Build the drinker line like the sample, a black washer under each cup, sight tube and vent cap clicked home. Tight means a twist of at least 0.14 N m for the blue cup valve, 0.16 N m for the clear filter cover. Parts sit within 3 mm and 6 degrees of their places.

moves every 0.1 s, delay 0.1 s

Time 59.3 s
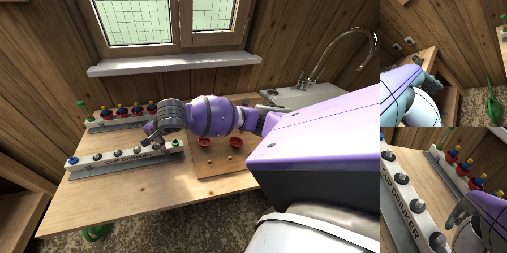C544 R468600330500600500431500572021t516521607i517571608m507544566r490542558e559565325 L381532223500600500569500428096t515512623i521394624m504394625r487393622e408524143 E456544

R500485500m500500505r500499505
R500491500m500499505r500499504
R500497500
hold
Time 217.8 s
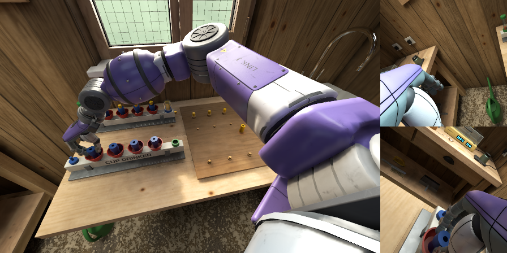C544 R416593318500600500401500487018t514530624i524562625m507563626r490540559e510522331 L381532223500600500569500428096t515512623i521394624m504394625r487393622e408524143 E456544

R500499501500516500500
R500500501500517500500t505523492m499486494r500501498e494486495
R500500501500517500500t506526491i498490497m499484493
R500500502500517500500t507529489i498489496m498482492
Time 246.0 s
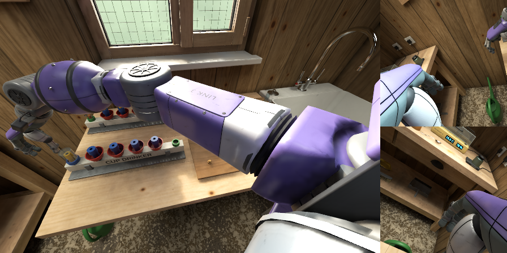C544 R384588316501600499400500490047t518517625i524579625m506579625r490540566e481534311 L381532223500600500569500428096t515512623i521394624m504394625r487393622e408524143 E456544

R527500499t497497500e529490528
R523501483t498493500
R508501473t502492500
R492501469t506494501
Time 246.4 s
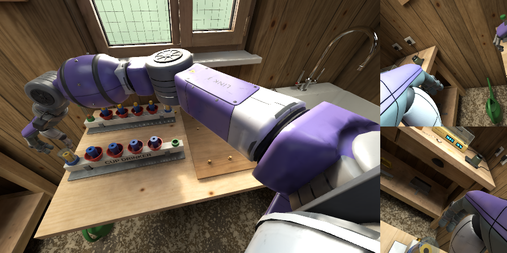C544 R394587315500600500400500490049t509515624i524579625m506579625r490540566e491530320 L381532223500600500569500428096t515512623i521394624m504394625r487393622e408524143 E456544

R476501479t508500501
R468502495500500500500t509508501
R475503515t504513500
R488502529t498515500
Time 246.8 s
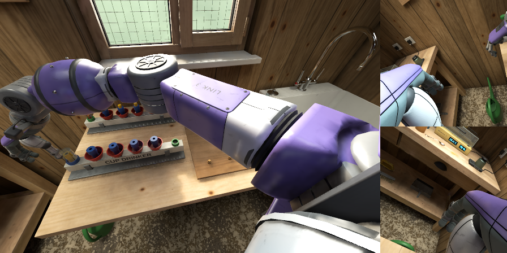C544 R385587309501600500401501490059t522505624i524579625m506579625r490540566e484531315 L381532223500600500569500428096t515512623i521394624m504394625r487393622e408524143 E456544

R508501529t494509500
R523501517t495504500
R527501500t496499500e529492527
R523501483e524489521
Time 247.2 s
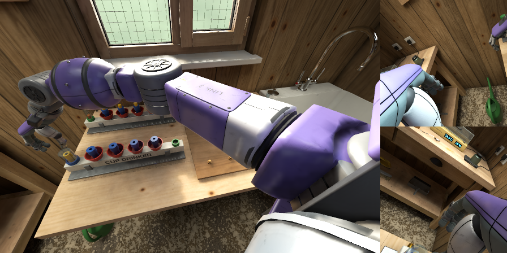C544 R390588319500600500400500490043t515521624i524579625m506579625r490540566e485533316 L381532223500600500569500428096t515512623i521394624m504394625r487393622e408524143 E456544

R508501472t501494501e509492507
R491502469t506494501e491498492
R476502479t510499501e477503480
R468502494t512508501
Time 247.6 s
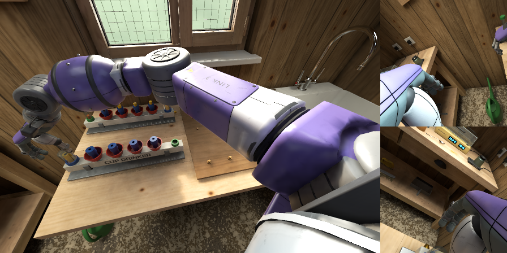C544 R391587309500600501401501490060t508504624i524579625m506579625r490540566e489530320 L381532223500600500569500428096t515512623i521394624m504394625r487393622e408524143 E456544

R474503513t508515501
R487504528t499519500
R507502530t494512499
R522501518t495505499
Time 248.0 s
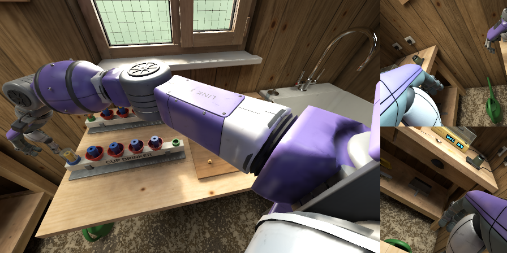C544 R384588316501600500400501490047t520517624i524579625m506579625r490540566e481533311 L381532223500600500569500428096t515512623i521394624m504394625r487393622e408524143 E456544

R527499499t496498500
R523500482t497494501e524489521
R508501472t501491501
R491502469t506491501
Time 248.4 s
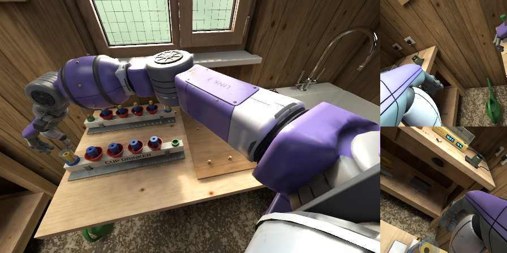C544 R394588315500600501400500490045t508519623i524579625m506579625r490540566e491531320 L381532223500600500569500428096t515512623i521394624m504394625r487393622e408524143 E456544

R476503479t510497501
R468503494t511505501
R475504513t508512501
R487504526t499519500
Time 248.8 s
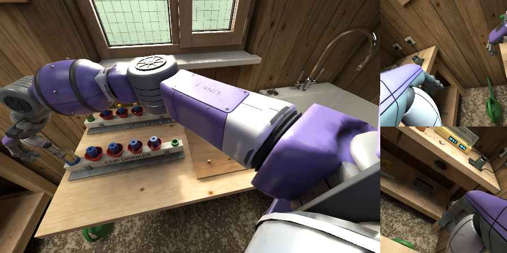C544 R385588309501600500401501490064t523500624i524579625m506579625r490540566e483532314 L381532223500600500569500428096t515512623i521394624m504394625r487393622e408524143 E456544

R506502530t495516500
R523503520t492508499
R528501502t492501500e530492528
R524501484t493493501
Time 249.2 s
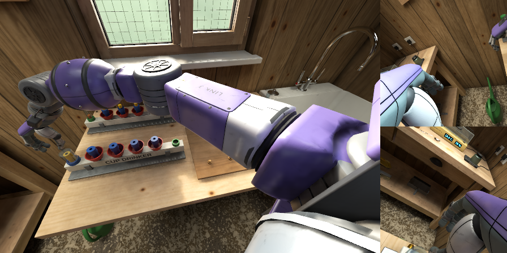C544 R390588319500600500400500490038t518526623i524579625m506579625r490540566e485534315 L381532223500600500569500428096t515512623i521394624m504394625r487393622e408524143 E456544

R509502472t498489502
R492503468t504487502
R477503476t512487503
R470503490t520492503
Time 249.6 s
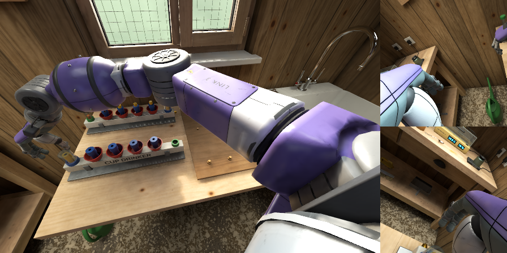C544 R391588310500600501401500490050t495514621i524579625m506579625r490540566e490530319 L381532223500600500569500428096t515512623i521394624m504394625r487393622e408524143 E456544

R476503506t526501503
R486501517t530512503
R502502518t527520501
R516504512t519524500e522498521
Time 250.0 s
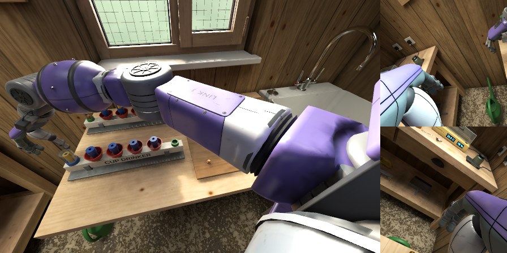C544 R385588317501600501401501489067t514497624i524579625m506579625r490540566e480534311 L381532223500600500569500428096t515512623i521394624m504394625r487393622e408524143 E456544

R523504498t513524498
R524504483t508519498
R521503480t507510499
R517501484t510502500
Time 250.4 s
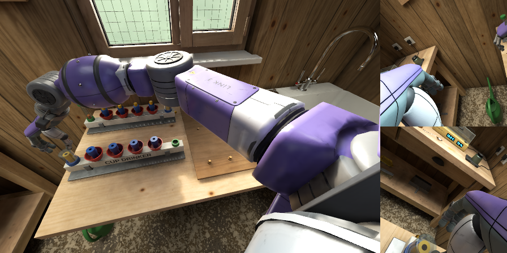C544 R395588316500600501401500490040t516524622i524579625m506579625r490540566e491531320 L381532223500600500569500428096t515512623i521394624m504394625r487393622e408524143 E456544

R509509491t510498501
R501515498t500494501
R498512500t491491502
Rt489492501
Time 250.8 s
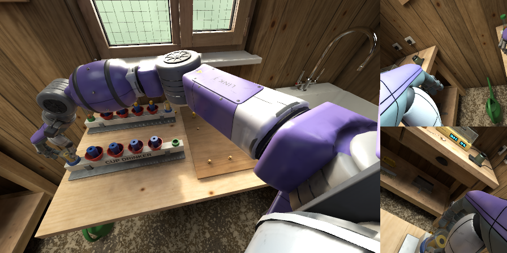C544 R398592313500600500401500490042t526522623i524579625m506579625r490540566e495532324 L381532223500600500569500428096t515512623i521394624m504394625r487393622e408524143 E456544

hold
Rt496497500
Rt498503500i500498500m500498500
Rt499505500i500495500m500496500
Rm500496500
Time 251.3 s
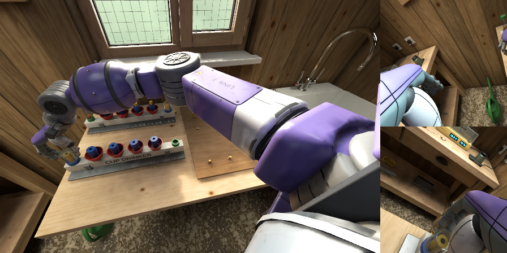C544 R398592313500600500401500490048t515515624i524579625m506579625r490540566e495533323 L381532223500600500569500428096t515512623i521394624m504394625r487393622e408524143 E456544

Rt500504500i500495500m500496500
Rt500504500i500495500m500496500
Ri500495500m500496500
Rt500504500i500495500m500496500
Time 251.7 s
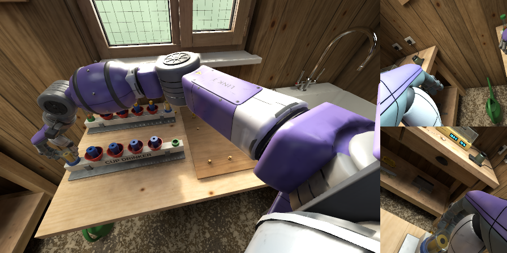C544 R398592313500600500401500490037t515521624i524573625m506573625r490540566e495533323 L381532223500600500569500428096t515512623i521394624m504394625r487393622e408524143 E456544

Rt500504500i500495500m500496500
Rt500499500i500495500m500496500
Rt500499500i499500500m500496501
Rt500505499i499497499m500499500
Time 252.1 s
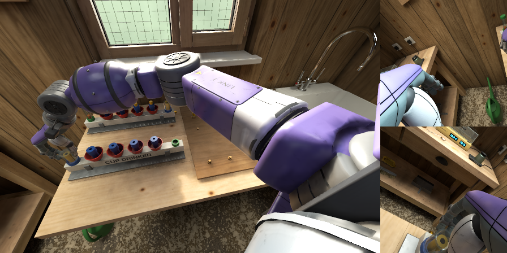C544 R398592313500600500401500490031t515522625i524568626m506568625r490540566e495533323 L381532223500600500569500428096t515512623i521394624m504394625r487393622e408524143 E456544

Rt501518496i499492498m500494498r500500498
Rt502528492i499486496m500489495r500500497
Rt502527491i498486496m500488495
Rt502527491i498485496m499487495r500500497
R500500500500506500500t502530489i497484495m499486494r500500497
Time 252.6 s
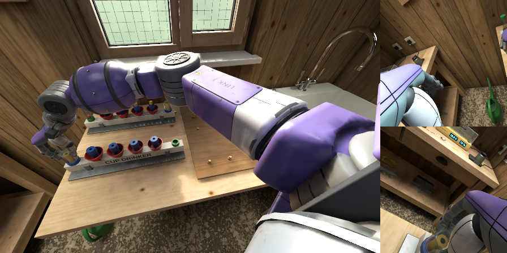C544 R398592313500600500401500490027t515525624i524567625m507568625r490540563e495533323 L381532223500600500569500428096t515512623i521394624m504394625r487393622e408524143 E456544

R500500501500512500500i498483495e500489500
R500500501500515500500t503530489r500500497
R499500501500516500500m500485494
R500500501500516500500
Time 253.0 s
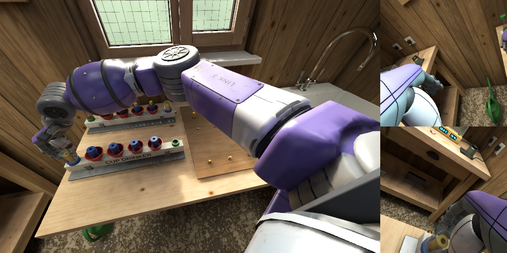C544 R398592313500600500400500504026t513526624i525566625m506568625r490540560e495529323 L381532223500600500569500428096t515512623i521394624m504394625r487393622e408524143 E456544

R500500501500516500500t508531489i496485495r500501498
R500500502500516500500
R500500502501516500500t511531489i496486495
R500500502501513500500t512531489r500501499
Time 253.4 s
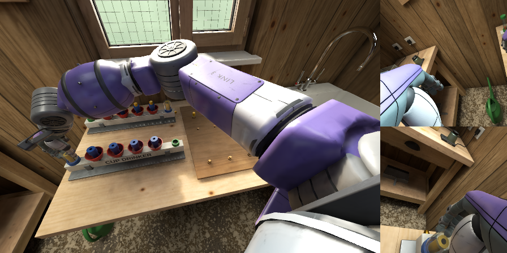C544 R398592313500600499404500527025t510526624i525565625m507568625r490541557e494527323 L381532223500600500569500428096t515512623i521394624m504394625r487393622e408524143 E456544

R500500502500509500500
R500500500500500500500
Rt514531489r500501499
hold
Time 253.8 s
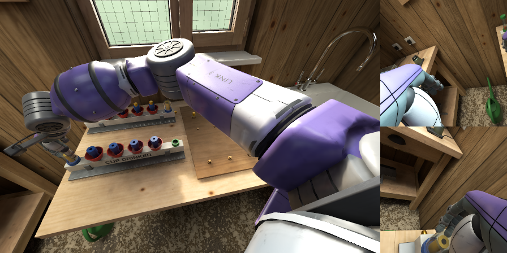C544 R398592313500600500407500537025t510526624i525565625m507568625r490542556e493527322 L381532223500600500569500428096t515512623i521394624m504394625r487393622e408524143 E456544

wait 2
Rt513529490i497487496m499486495
R500499500t506513497i499494498m499494498
Rt500499500i500501500m500501500
R500498500
R500490500t501498500i500502500m500501500
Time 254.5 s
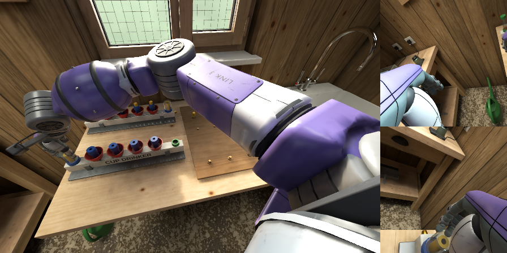C544 R398592313500600500406500535029t510524624i525566625m507569625r490543556e493527322 L381532223500600500569500428096t515512623i521394624m504394625r487393622e408524143 E456544

R501481501t501498500i500502500m500501500
R504474503t500497500i500503500m500503500
R510472507t502492500i499510500m500509500r500498504
R522473515500501499500t503493500i499509500m500507500r500499505e523481512
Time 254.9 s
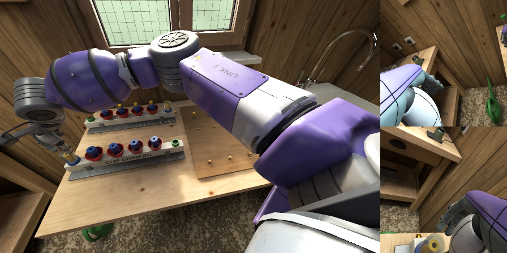C544 R399584314500600500407500536034t511521624i525569625m507572625r490543556e494524323 L381532223500600500569500428096t515512623i521394624m504394625r487393622e408524143 E456544

R532476522500502499500t503496500m500504500r500499505e532482516
R540480528500503500500t502499500r500499506e541487519
R543485529499503500500r500499505e546491518
R544487530499503499500r500499504e547493515
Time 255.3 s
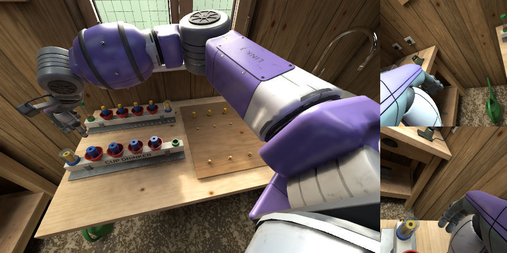C544 R413574324500600500408499539047t514516624i524577625m507577625r490541563e507516329 L381532223500600500569500428096t515512623i521394624m504394625r487393622e408524143 E456544

R545488531500503499500e546495512
R547491531500503499500e548498510
R546491531500503500500r500500501e547500506
R545492531500502500500e545500502
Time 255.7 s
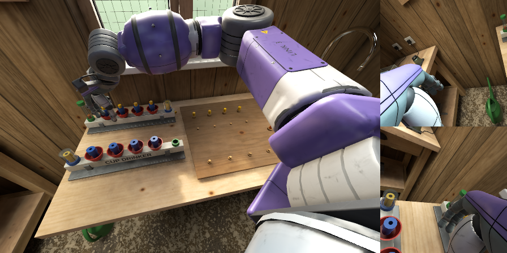C544 R433569337500600500410500543047t514516624i524577625m507577625r490540565e528515335 L381532223500600500569500428096t515512623i521394624m504394625r487393622e408525143 E456544

R546493532500503499500
R546495531500503499500
R546494531500503500500
R545496531499503500500
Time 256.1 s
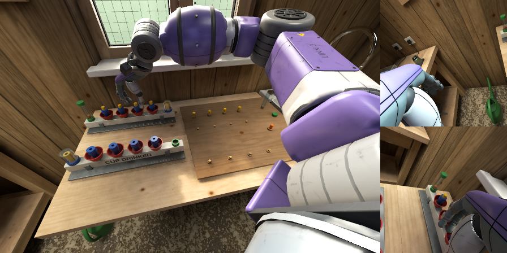C544 R453566351500600500412500547047t514516624i524577625m507577625r490540566e548516335 L381532223500600500569500428096t515512623i521394624m504394625r487393622e408524143 E456544

R545497531499503499500e535505492
R547499532500503499500e535505490
R547500532500503500500
R545504531500503500500
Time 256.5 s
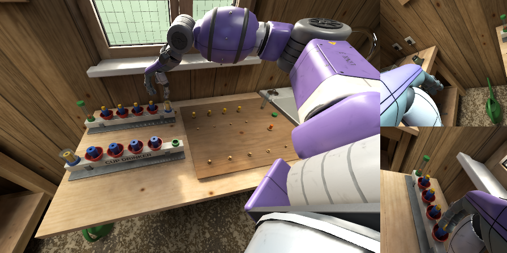C544 R473565365500600500414500550047t514516624i524577625m507577625r490540566e564519332 L381532223500600500569500428096t515512623i521394624m504394625r487393622e408524143 E456544

R545506531500503499500
R545511531500503499500
R544516530500503500500
R538525526500502500500
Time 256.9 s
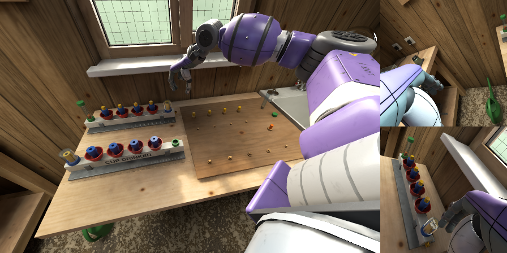C544 R493569378500600500416500554047t514516624i524577625m507577625r490540566e576524327 L381532223500600500569500428096t515512623i521394624m504394625r487393622e408524143 E456544

R531532521500502500500
R521542515
R511547508
R505548503e496506503
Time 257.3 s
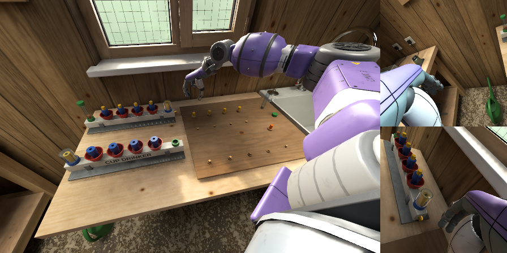C544 R504584386500600499417500556047t514516624i524577625m507577625r490540566e580528325 L381532223500600500569500428096t515512623i521394624m504394625r487393622e408524143 E456544

R501541501e495502503
R500531500
R500522499
R500511499
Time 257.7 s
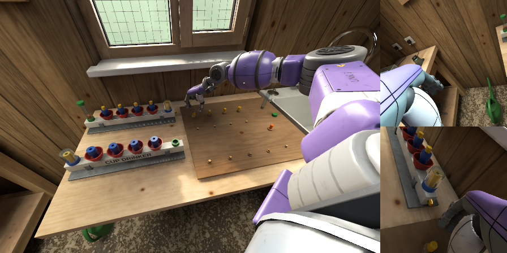C544 R505600387500600499417500556047t514516624i524577625m507577625r490540566e578530326 L381532223500600500569500428096t515512623i521394624m504394625r487393622e408524143 E456544

hold
hold
hold
R499504501t501505500i500495500m500495500
R499509502
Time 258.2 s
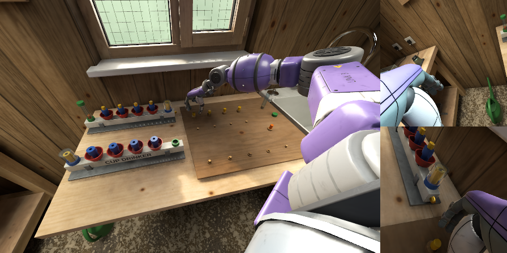C544 R505602387500600500417500556046t514516624i524577625m507577625r490540566e577530327 L381532223500600500569500428096t515512623i521394624m504394625r487393622e408524143 E456544

R499512501i500495500m500495500
R500510500t500504500i500495500m500495500
R500506500t500504500i500495500m500495500
R500502500i500495500m500495500
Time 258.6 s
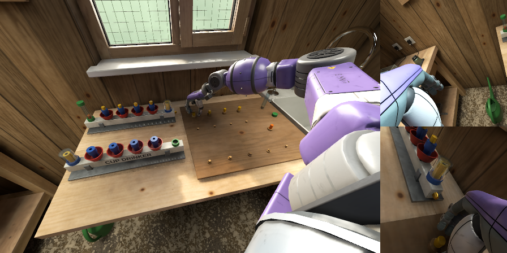C544 R505606387500600499417500556034t515521624i524571625m507570625r490540566e576531327 L381532223500600500569500428096t515512623i521394624m504394625r487393622e408524143 E456544

Rt500504500i500495500m500495500
Rt500504500i500495500m500495500
Rt500504500i500495500m500495500
Rt500504500i500495500m500495500
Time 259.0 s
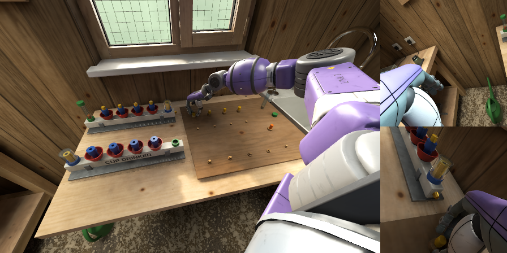C544 R505607387500600499417500556023t515526624i524564625m507564625r490540566e576532327 L381532223500600500569500428096t515512623i521394624m504394625r487393622e408524143 E456544

Rt500504500i500495500m500495500
Rt500504500i500494500m500494500
Rt500504500i500494500m500494500
Rt500504500i500494500m500494500
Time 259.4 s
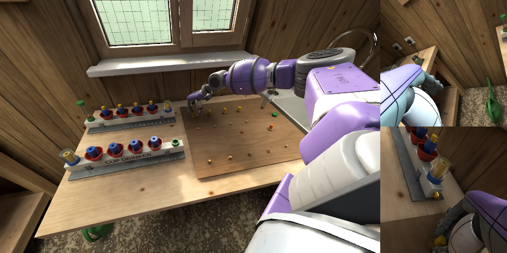C544 R505607387500600499417500556012t515530624i524558626m507558626r490540566e576532327 L381532223500600500569500428096t515512623i521394624m504394625r487393622e408524143 E456544

Rt500505500i500494500m500494500
Rt500503499i499498499m499498499
Rt500507498i498497498m499497498r500500498
Rt501512496i498496497m499495496r500500497
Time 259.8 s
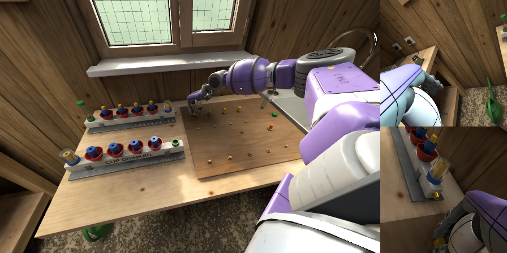C544 R505606387500600499417500556008t515531625i524555626m506555626r490540566e576532327 L381532223500600500569500428096t515512623i521394624m504394625r487393622e408524143 E456544

R500500500i499495498
R500494500t501512497i499493498m500494497r500500497
R500485500r500500497
R500472500
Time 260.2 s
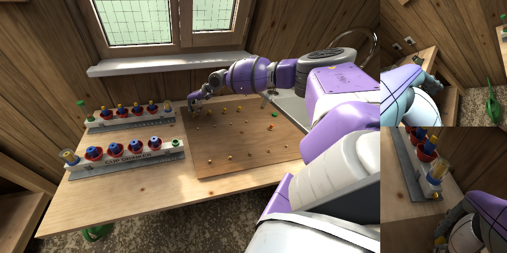C544 R505605387500600499417500556006t515533624i524555626m506555625r490540562e576531327 L381532223500600500569500428096t515512623i521394624m504394625r487393622e408524143 E456544

R499461500r500500497
R497453498
R494451495500501499500
R487451490r500501497
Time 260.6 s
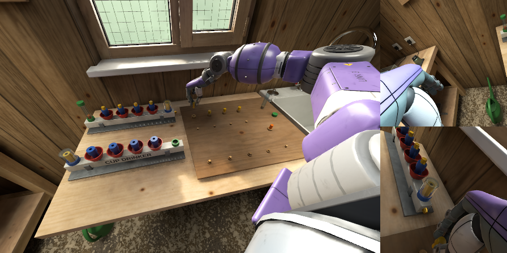C544 R504588386500600500417500556006t515533624i524554626m507555625r490541559e579529326 L381532223500600500569500428096t515512623i521394624m504394625r487393622e408524143 E456544

R477457483500501500500
R469469476500502500500
R462477472500503500500r500501499e487489508
R458485469500503500500e482488510
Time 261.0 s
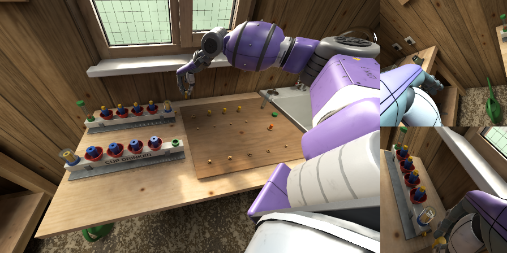C544 R493571378500600500419500559006t515533624i524554626m507555625r490542557e578526326 L381532223500600500569500428096t515512623i521394624m504394625r487393622e408524143 E456544

R457490467500503500500e478489509
R457496466e473491511
R456498466499502500500e470490511
R456501466500503500500e466490511
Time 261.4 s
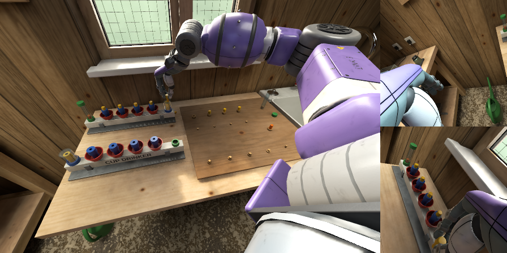C544 R475568364501600500421500561006t515533624i524554626m507555625r490542556e569521330 L381532223500600500569500428096t515512623i521394624m504394625r487393622e408524143 E456544

R456503466500503501500e462491510
R457505467500503501500e461492508
R458506467500503500500e456491506
R457506466500503500500
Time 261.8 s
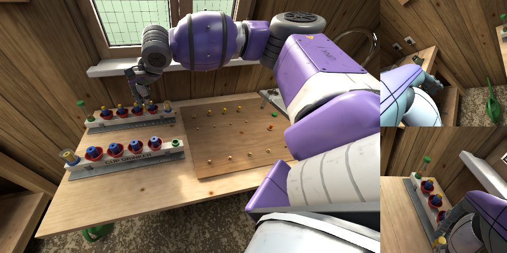C544 R456569349500600500424500565006t515533624i524554626m507555625r490542556e553517334 L381532223500600500569500428096t515512623i521394624m504394625r487393622e408524143 E456544

R457506466500503500500
R456507466500503501500
R456509467500503501500
R458510467500503500500e449499491
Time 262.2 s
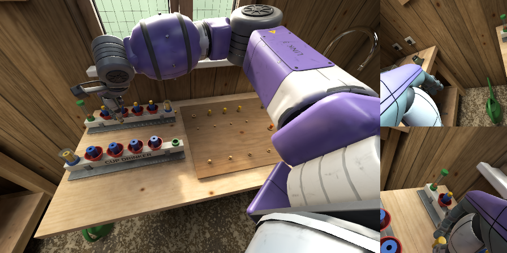C544 R438572334500600500427500569006t515533624i524554626m507555625r490542556e532515335 L381531223500600500569500428096t515512623i521394624m504394625r487393622e408524143 E456544

R459511468500503500500e449499487
R462512470e454503486
R469515475500502500500e463508487
R478513483e475506490
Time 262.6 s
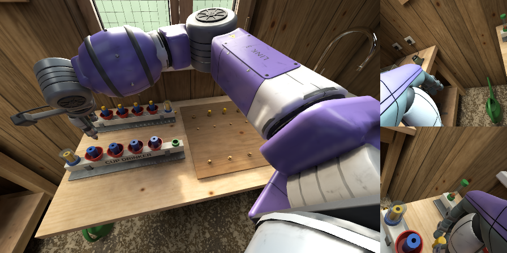C544 R421577321501600500430501571006t515533624i524554626m507555625r490542556e511516330 L381532223500600500569500428096t515512623i521394624m504394625r487393622e408524143 E456544

R489513492e485507494
R496511497
hold
hold
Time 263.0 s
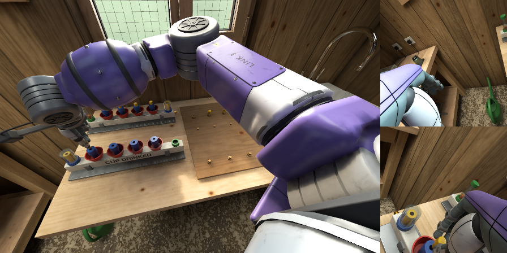C544 R416582318500600500430500572006t515533624i524554626m507555625r490542556e503519327 L381532223500600500569500428096t515512623i521394624m504394625r487393622e408525143 E456544

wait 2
R500501500
R501503499
R501505499
R500505500
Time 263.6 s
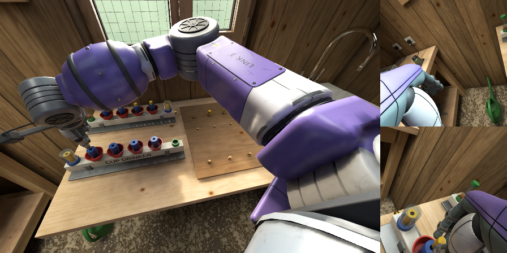C544 R416583318500600500430500572006t515533624i524554626m507555625r490542556e503519327 L381532223500600500569500428096t515512623i521394624m504394625r487393622e408525143 E456544

R500505500
R500505500
R500505500
R500505500
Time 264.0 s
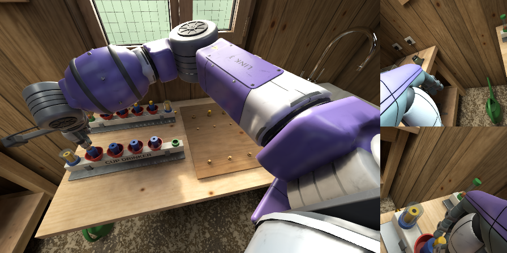C544 R416585318500600500430500572006t515533624i524554626m507555625r490542556e503520328 L381532223500600500569500428096t515512623i521394624m504394625r487393622e408525143 E456544

R500504500
R500505500
R500505500
R500504500
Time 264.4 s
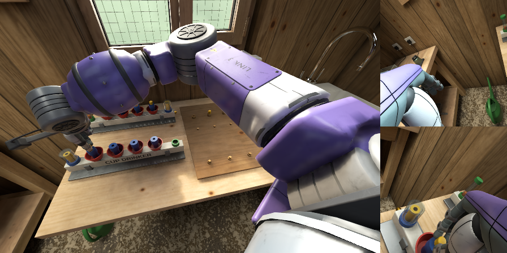C544 R416587318500600500430500572006t515533624i524555626m507555625r490542556e503522328 L381532223500600500569500428096t515512623i521394624m504394625r487393622e408525143 E456544

hold
hold
Rt500510497m499495498r500501500
Rt500505499i499497499m500498499
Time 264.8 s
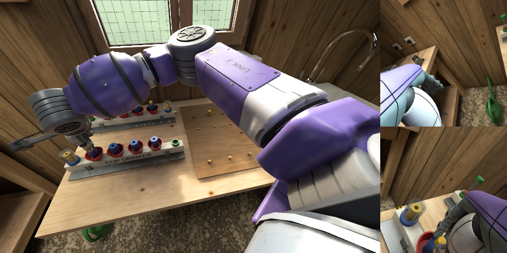C544 R416588318500600500430500572006t515533624i524555626m507555625r490542556e502522328 L381532223500600500569500428096t515512623i521394624m504394625r487393622e408525143 E456544

R500499500t500499500i500501500m501500500r500499500
R500498500m500501500r500499500
R500491500t500498500i500502500m500502500
R502484501t500498500i500502500
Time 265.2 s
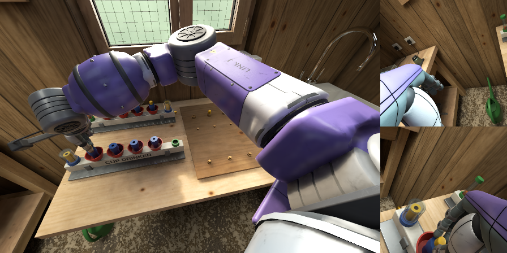C544 R416587318500600500430500572010t515531625i524556626m507556626r490542556e502522328 L381532223500600500569500428096t515512623i521394624m504394625r487393622e408525143 E456544

R508481505t500496500i500504500m500504500
R516481511t500492500i500512500m500511500r500499504e519487507
R528484519t500494500r500499505e531486511
R537487525t500498500r500499505
